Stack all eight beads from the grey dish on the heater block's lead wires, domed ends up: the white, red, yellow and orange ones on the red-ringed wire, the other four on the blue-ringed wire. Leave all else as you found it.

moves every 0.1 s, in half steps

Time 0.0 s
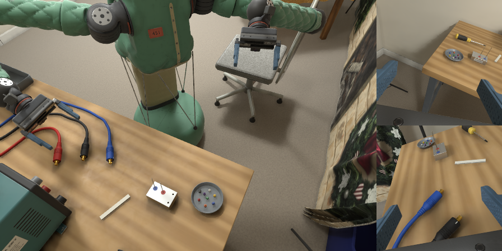C552 R400644358582542461454508412110e274595473 L547620401483532407402501518110e642654527

R500496502 L502498502
L502496502
L500492500498500502500
L498486494494500504500
L499478486489498507500e497502488
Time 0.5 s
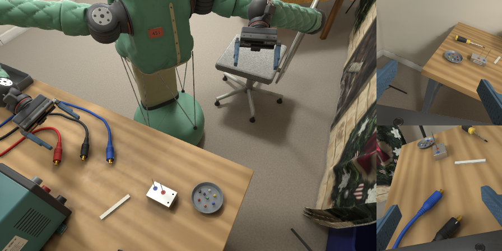C552 R400644358582542461454508412110e274595473 L547619400483531406402500518110e642655526

L497470480487498511500e497498484
L498462478485498513500e497498482
L496456474481500515500e495500480
L494448470477500516500e496500476
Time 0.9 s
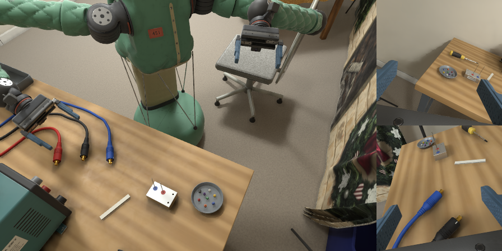C552 R400644358582542461454508412110e274595473 L546612394482519404402493517110e641654523

L490442465475502518500e494500470
L486436467472506520500e490500465
L482430467470508522500e492498465
L476430470468512522500e491496463
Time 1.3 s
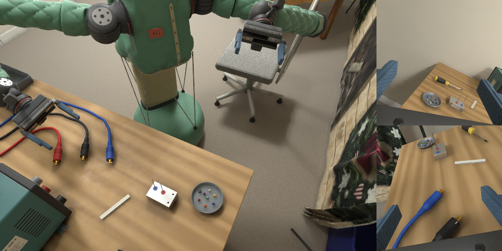C552 R400644358582542461454508412110e274596474 L543599386477497403404482523110e640653517

L472428472469516520500e489498459
L466430477471520518500e487496457
L457432479471524518500e485494453
L451438484471528514500e485492453
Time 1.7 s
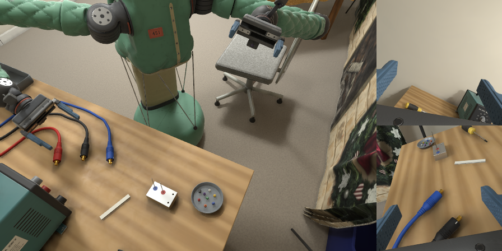C552 R400644358582542461454508412110e274595474 L536585380466473410412476540110e638651509

R502498504 L441448488473532510500e484494449
L434458491480536505500e482492449
L428470495484538499500e483488451
L424484497488540493500e478488446
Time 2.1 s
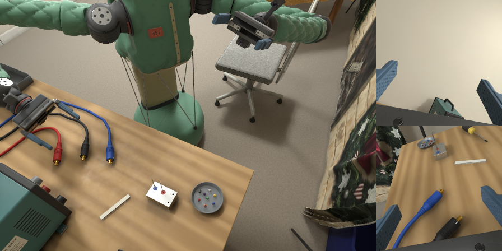C552 R400644358582542461454508412110e274595474 L522576378447458426426481565110e635647498

L422506492497540488500e478490446
L422516490501540482500e474484444
L423536488508538476500e478482448
L429548485514532471500e477478450
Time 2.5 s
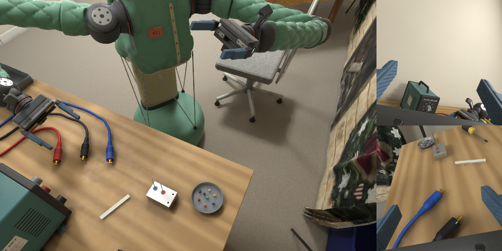C552 R400644358582542461454508412110e274595474 L505580375423467445446488583110e630643488

L435566479521526465500e475482450
L446574472525522462500e473478450
L456584467529514460500e470476450
L471588462531506458500e471474454
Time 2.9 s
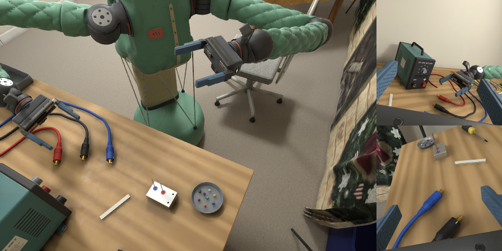C552 R400644358582542461454508412110e274595474 L493596369411498455456486589110e625639478

L483592457533498458500e471478454
L497592452533492458500e471478456
L510584449531486458500e471474458
L522576449531478460500e471470458
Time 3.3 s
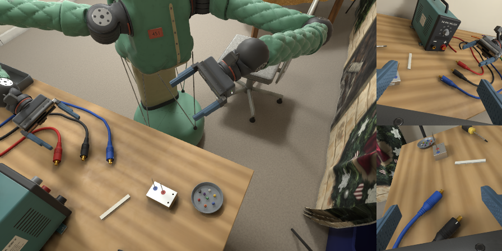C552 R400644358582542461454508412110e274595474 L491615358417534456447480583110e620633470

L532576448529472462500e471480460
L538560449525470464500e471478462
L544554451523468466500e472478466
L547546457518466469500e472476468
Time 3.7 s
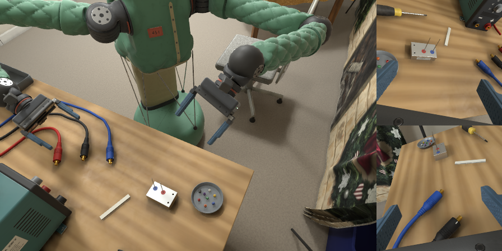C552 R400644358582542461454508412110e274594474 L499630346440562450427482565110e614629463

L549536459514466473500e476484472
Re501506488 L547524465512468475500e474484472
L542516471510470479500e476484474
L540514475505472482500e479492478
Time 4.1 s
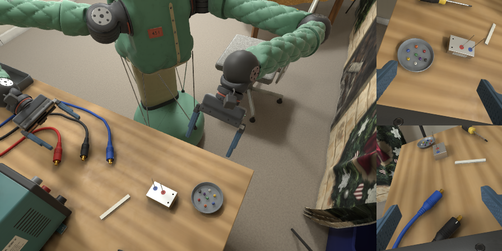C552 R400645358582542461454508412110e274595474 L509637338465576446411491545110e611625459

L536504478503474484500e481490481
L529504486503480488500e483492483
L523502490501484490500e485494485
L517498493500490494500e489496489
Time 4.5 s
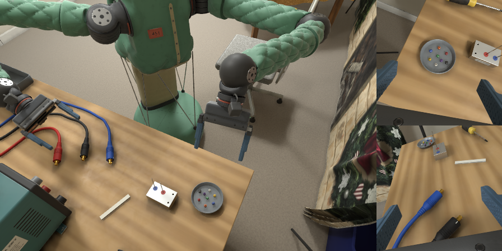C552 R400644358582542461454508412110e274595474 L515639334481580443405498530110e608623457

L510498497500494496500e489498489
Le493506491
hold
L500496504
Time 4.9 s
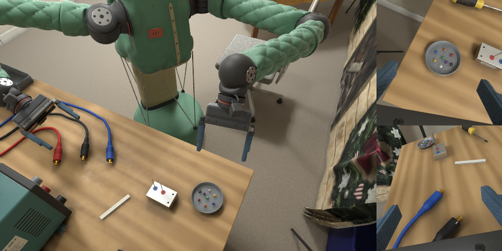C552 R400644358582542461454508412110e274595474 L516639333484580443404500528110e608622456

hold
hold
hold
L502494504
L502492506
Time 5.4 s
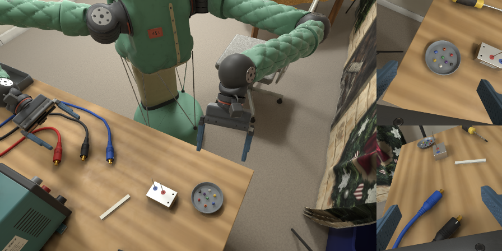C552 R400644358582542461454508412110e274595474 L516639333484580443404500528110e608622456

hold
hold
hold
L496510494502506498460
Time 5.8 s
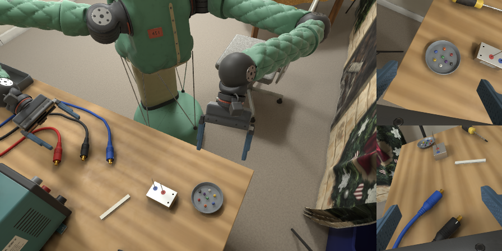C552 R400644358582542461454508412110e274595474 L516638334483580443404500528110e608622457

L491528487504514498460
R500496502 L484548477508524497460
L482562471510532495460
L478572468513536493460
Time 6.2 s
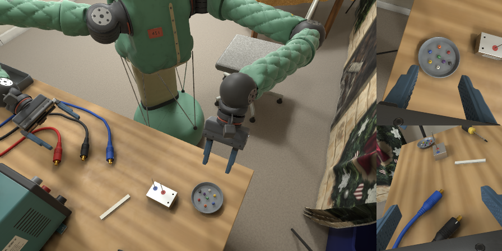C552 R400644358582542461454508412110e274595474 L513650328476585452411501546045e604627452

L478576468513534493460
L482570473510528495479
L487562479508524497500
L493548489504516498500
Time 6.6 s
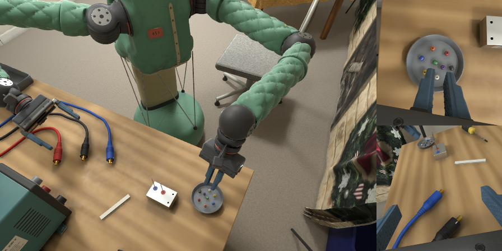C552 R400644358582542461454508412110e274595474 L509665322471589464422500563014e596634445

L496534496502508498500
L500516500
hold
hold
hold
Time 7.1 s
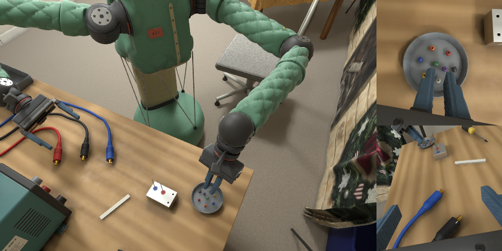C552 R400644358582542461454508412110e274595474 L509669321471589465423500564014e595637444

L498506504
L496514504
L496516504
L500510502
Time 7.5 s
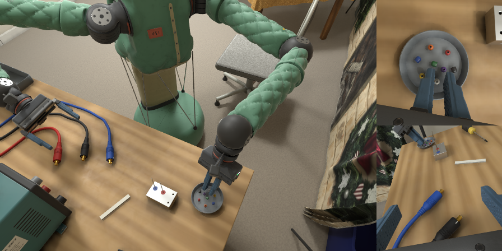C552 R400644358582542461454508412110e274595474 L508672322471589466423500564014e595638444

hold
hold
L500496504498500500497
L500496504498500500497
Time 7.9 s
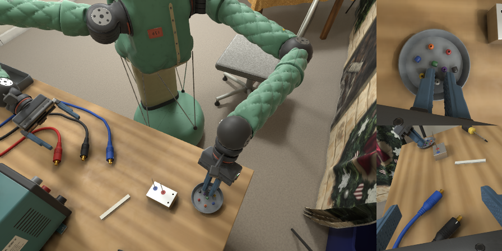C552 R400644358582542461454508412110e274595474 L508673322471589465423500564013e595639445

L500496502500500500497
L502496502500500500497
hold
L502498502500500500497
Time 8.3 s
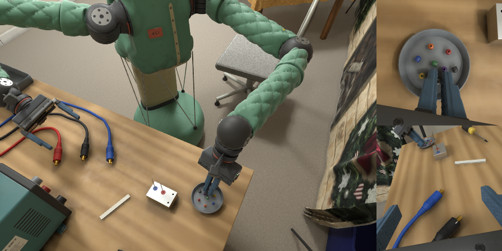C552 R400644358582542461454508412110e274595474 L508673322471589465423500564008e595639445

hold
hold
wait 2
L500484502
L496468502
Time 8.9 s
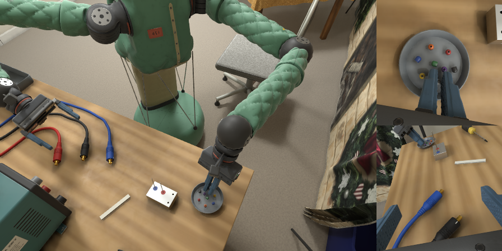C552 R400644358582542461454508412110e274595474 L508671321471589465423500564007e595638445

L478448500500494500500
L456436499500486500500
L434432497500478500500
L422430496498474500500
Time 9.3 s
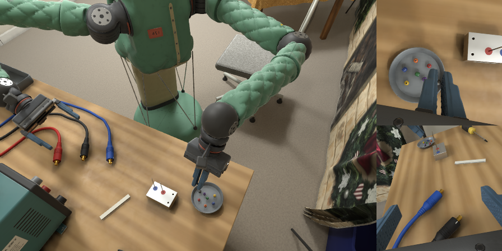C552 R400644358582542461454508412110e274595474 L497659321475589462417500555007e590631441

L412434496498472500500
L414438494500472500500
L420450494500474500500
L430466495500478500500
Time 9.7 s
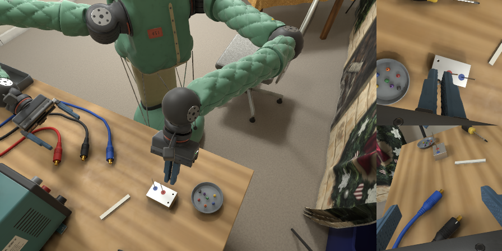C552 R400644358582542461454508412110e274595474 L480648319483589458407500538007e578620433

L450488498498484500500
L474504500498490500500
L490506501
R502496502
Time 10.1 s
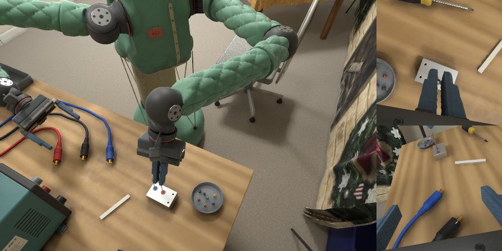C552 R400644358582542461454508412110e274595474 L474648318486589456405500532007e572618430

L500498504
hold
hold
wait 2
L504496502
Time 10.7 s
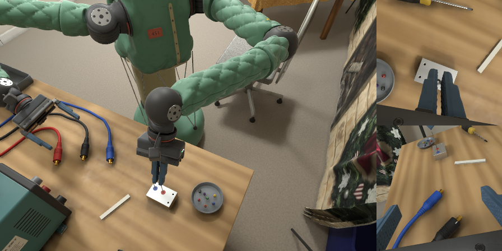C552 R400644358582542461454508412110e274595474 L474648318486589456405500532007e572618430

hold
hold
hold
L500502502
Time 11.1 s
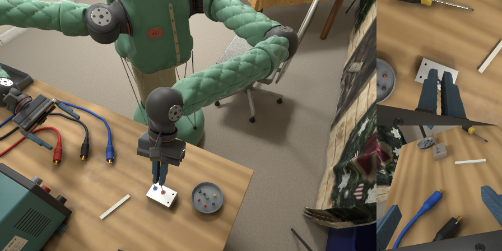C552 R400644358582542461454508412110e274595474 L475648318486589456405500532007e572618430

L500508502502500500500
L500510502
L500510502
L500512502
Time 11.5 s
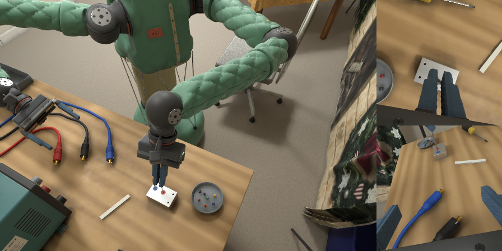C552 R400644358582542461454508412110e274595474 L474651318486589457405500532007e572620430

L502516502
L502528502
L502542502
L500550504
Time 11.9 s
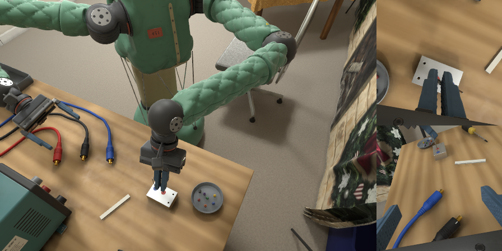C552 R400644358582542461454508412110e274595474 L474659318486589457405500532007e572623430

L500548504
L500538504
L500524502
L500510502
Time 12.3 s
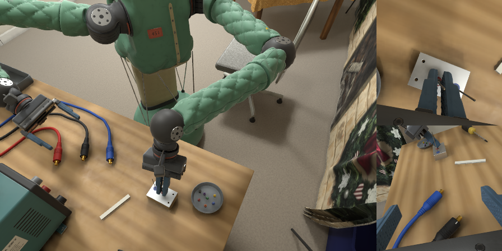C552 R400644358582542461454508412110e274595474 L474667318486589457405500532007e573628430

hold
hold
L502496504500500500507
hold
hold
